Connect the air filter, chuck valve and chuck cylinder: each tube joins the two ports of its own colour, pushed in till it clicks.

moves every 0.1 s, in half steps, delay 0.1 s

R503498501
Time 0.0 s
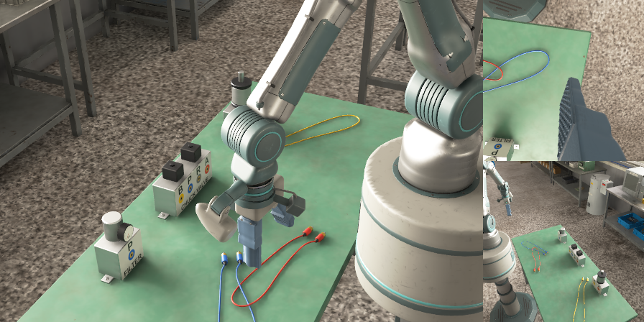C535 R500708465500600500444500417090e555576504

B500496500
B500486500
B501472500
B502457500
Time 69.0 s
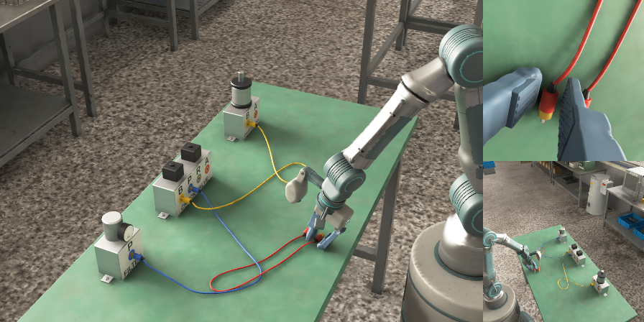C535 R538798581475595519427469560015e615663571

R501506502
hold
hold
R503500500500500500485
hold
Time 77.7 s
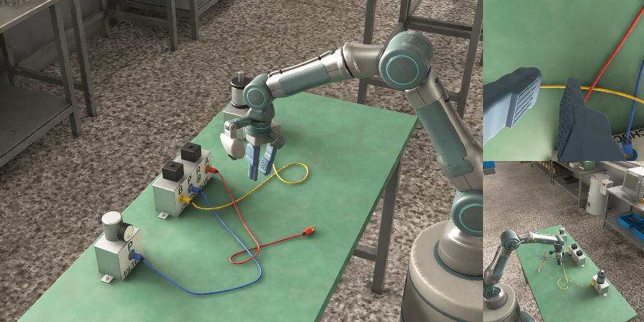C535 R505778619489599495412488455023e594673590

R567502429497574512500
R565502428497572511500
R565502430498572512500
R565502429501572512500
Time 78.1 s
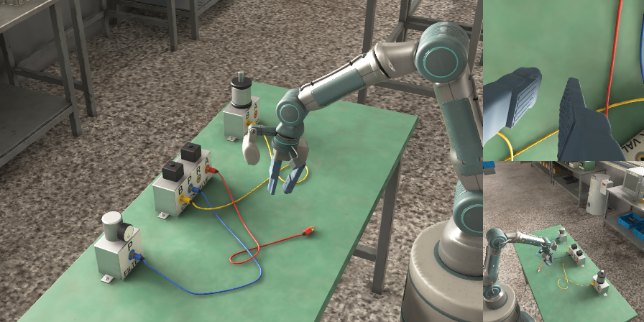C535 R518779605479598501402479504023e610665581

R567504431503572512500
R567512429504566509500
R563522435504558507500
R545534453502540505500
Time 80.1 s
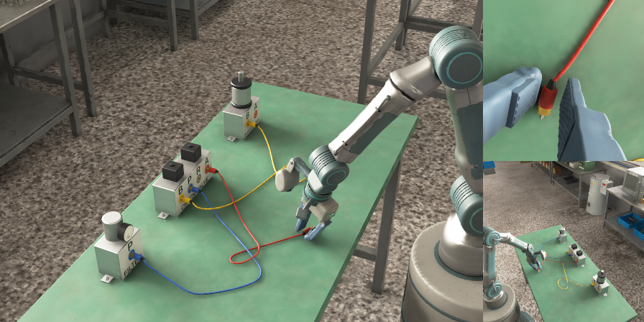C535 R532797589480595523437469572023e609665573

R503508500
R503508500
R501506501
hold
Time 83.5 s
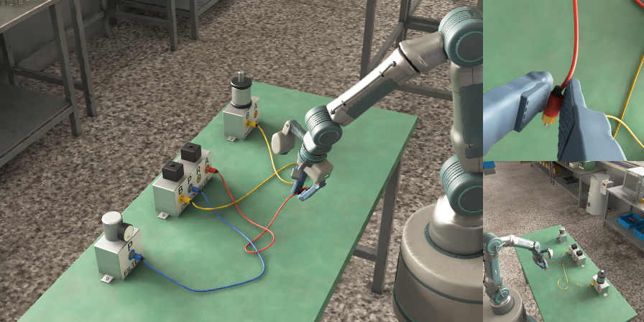C535 R530781614480595523438470572012e618662601

B517479499
hold
hold
hold
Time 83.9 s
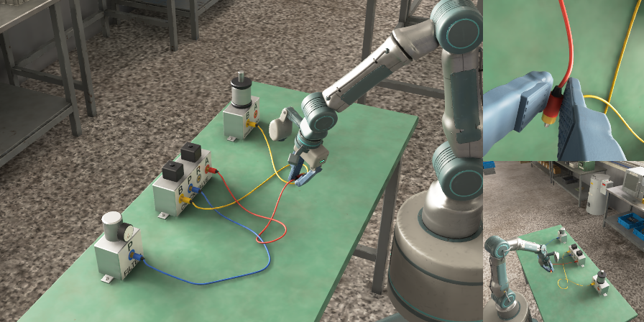C535 R529781624480595523438470572012e618662607

hold
hold
R501498501
hold
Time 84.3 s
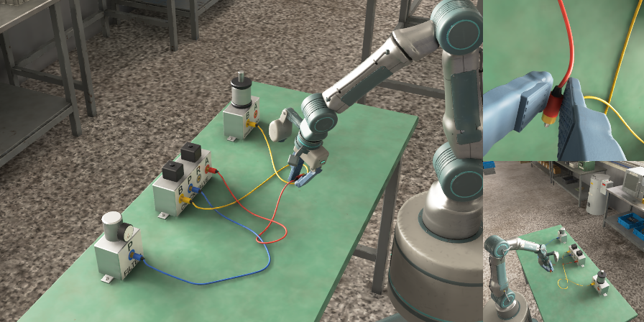C535 R529781623480595523438470572012e618662607

hold
R502498504
R502498510500498500500
R502496527500494500500
R504496545500488500500
R506496569500472503500
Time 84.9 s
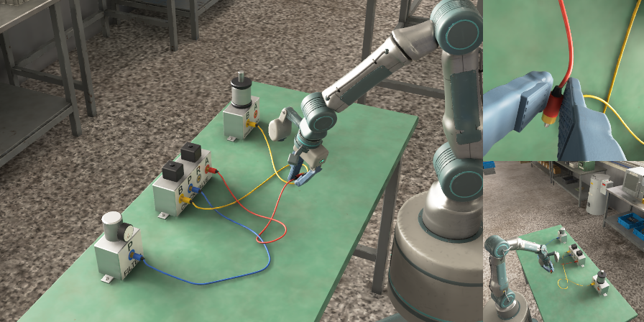C535 R529781627480595522436470570012e618662608

R505498585501458501500
R503496591501448501500
R502496586501444502500
R501496582502442503500
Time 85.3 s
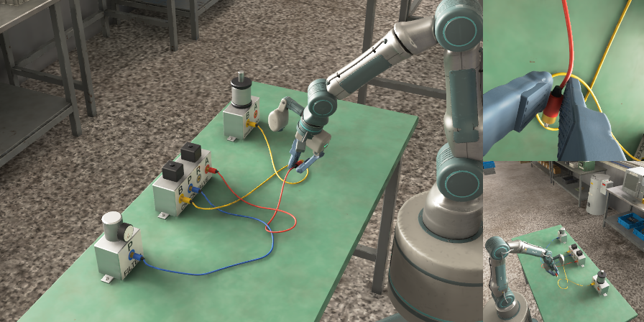C535 R529781643473595515418469549012e619662613

R503496579502440504500
R502496580501438502500
R503496586500434502500
R503496591502432502500
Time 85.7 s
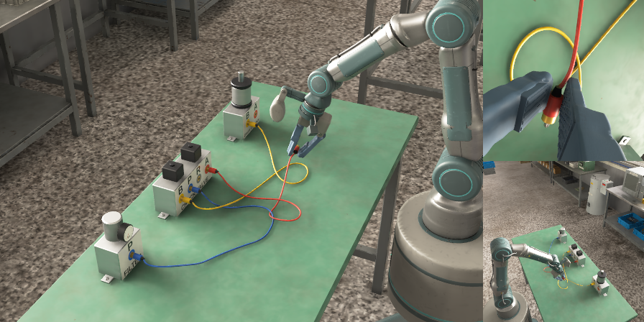C535 R529781659468595503406468512012e615663620

R505496592502430504500
R504496591502430504500
R505496591500432502500
R505498590499432502500
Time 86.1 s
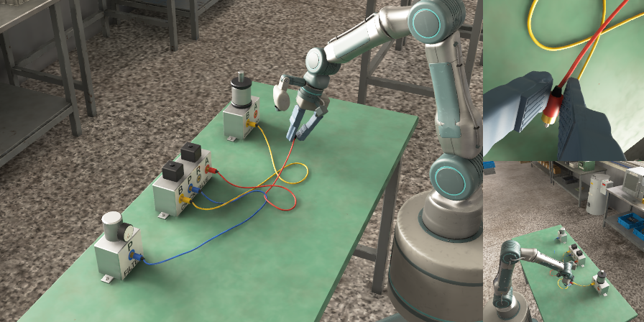C535 R530780678468594488412466468012e608668634

R503498590499432502500
R499502592501432503500
R492506592500434503500
R480516586499440501500
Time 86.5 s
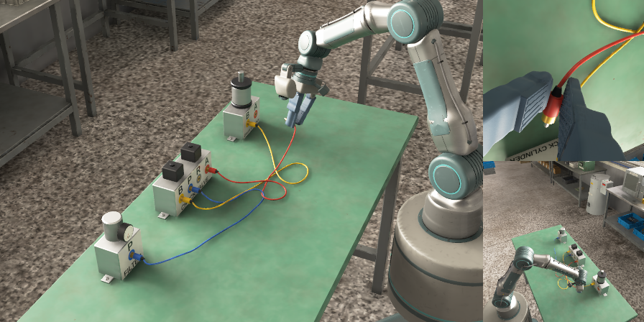C535 R530781699477593473440464428012e599678651

R464528578500452500500
R453534561501468502500
R450532539503484501500
R461524520503494501500
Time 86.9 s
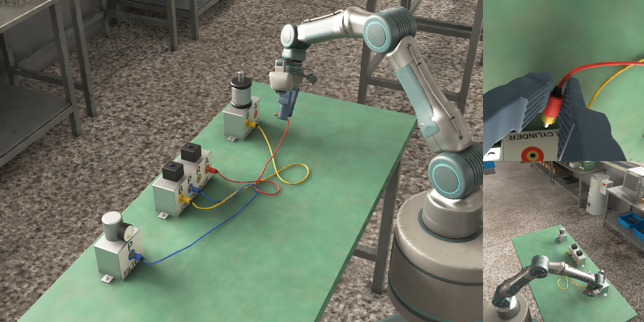C535 R523787712485593467459463416012e589693665

R477512507
R491504504
hold
hold
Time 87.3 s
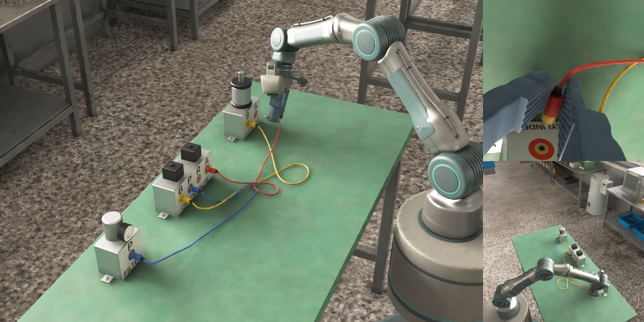C535 R518790714485593468460464415012e586696666

hold
hold
hold
R500498496
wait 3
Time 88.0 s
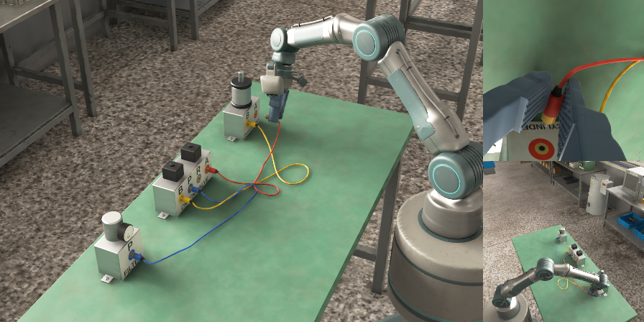C535 R518790714485593468460464415012e586696666

R497496497
R493496499
R487496501
R483498505499498503500
R479496507
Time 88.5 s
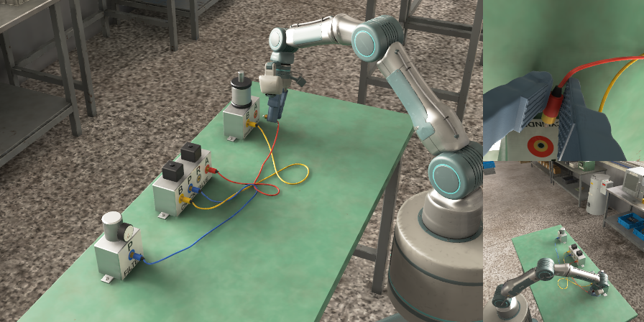C535 R517790714485593468460464415012e585698667

R481496506
R486496503501500502500
R490498502
R493498503
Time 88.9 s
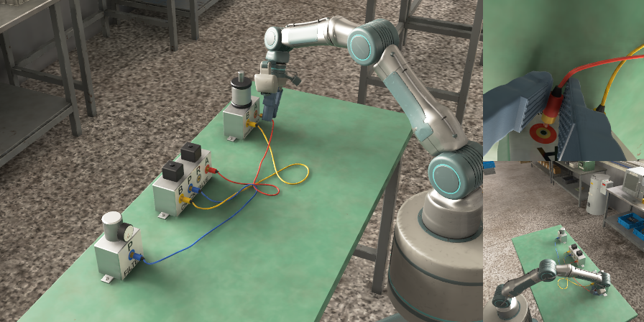C535 R513790715484593467462463415012e583701668

R491498504
R490496502
R492498501
R490496502
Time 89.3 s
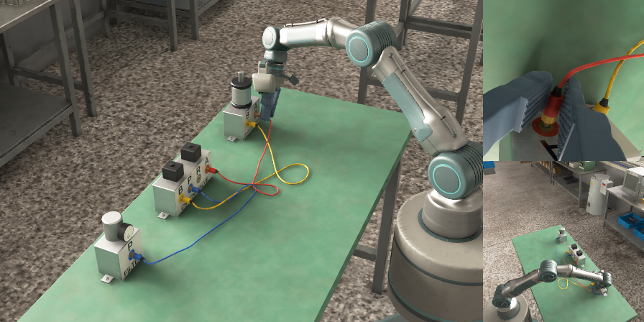C535 R511790716484593467461463415012e582702669

R488496503
R484498504
R483498507
R483498507
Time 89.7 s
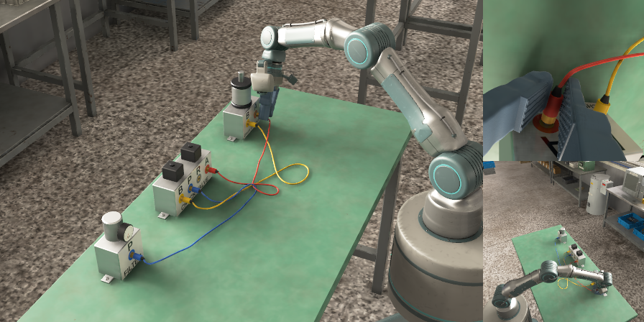C535 R510789717484593467461463415012e581705670

R486498503
hold
hold
R492498501
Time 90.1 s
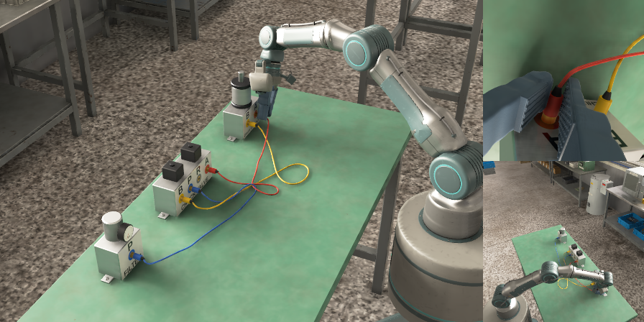C535 R510790717485593466461463416012e580706670

R497498499
R501498497
R503498497
hold
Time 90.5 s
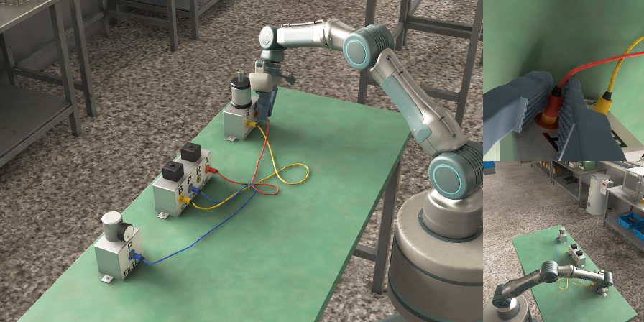C535 R510790717484593467461463415012e581704670

R502496495
hold
hold
hold
R501496497500500500510
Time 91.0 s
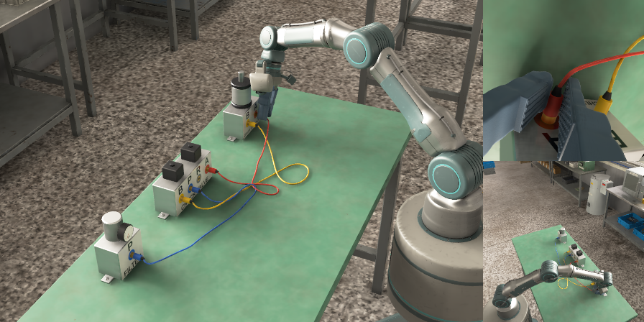C535 R509790717484593467461463415012e581703669

R499496498500500500507
R498496496
hold
R500498496
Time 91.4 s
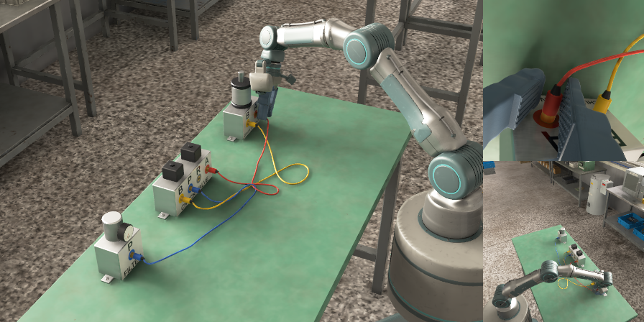C535 R509789717484593467461463415020e581704669

hold
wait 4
R506488500
R513476499
R530460494
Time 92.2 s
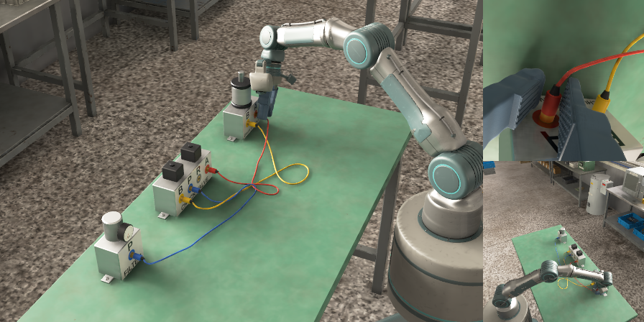C535 R510788717484593467461463415020e582703669

R548448485
R569436472
R582432462
R589430458
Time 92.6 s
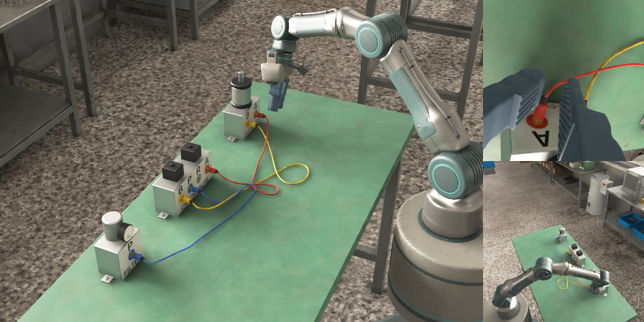C535 R522777713483593467461463415020e591690663

R588432457
R579440461
R566450466
R546464475
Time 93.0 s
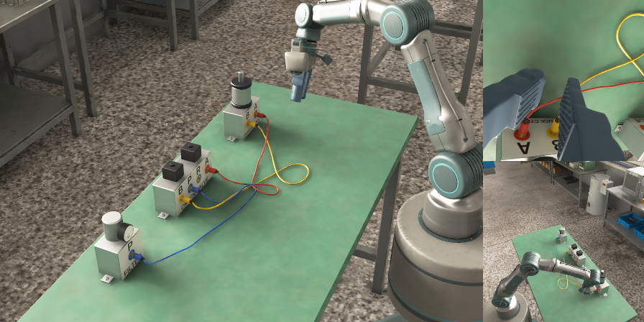C535 R538765705483593468461463415020e603678653

R528476484
R513488490
hold
R501498497
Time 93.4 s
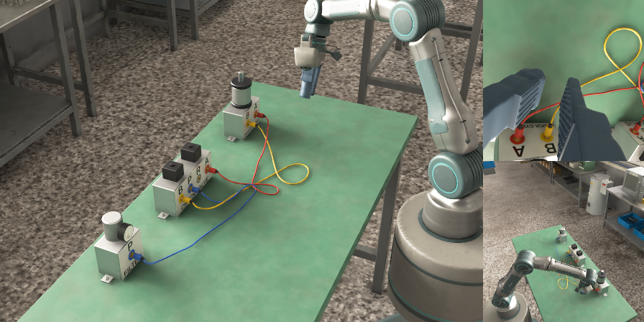C535 R542762703483593467461463415020e606675650

hold
hold
hold
hold
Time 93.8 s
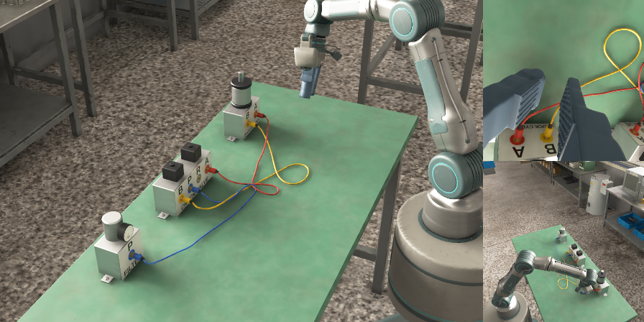C535 R542762704484593467461463415020e606675650

hold
hold
hold
hold
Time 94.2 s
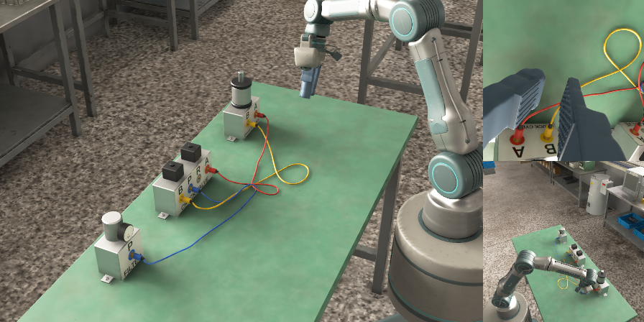C535 R542762704484593467461463415020e606675650

hold
hold
hold
hold
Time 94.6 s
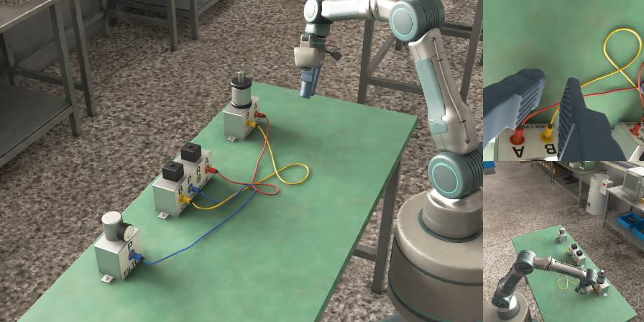C535 R542762704484593467461463415020e606675650

done
